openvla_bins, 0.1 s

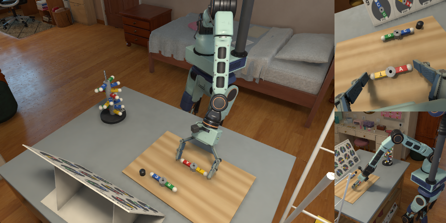R 102 225 964, -33 92 19, -79 -38 49, 138. Base. Camera 1641, -2 -78 -63

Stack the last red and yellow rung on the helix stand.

128 128 128 128 128 128 207 128 128 128
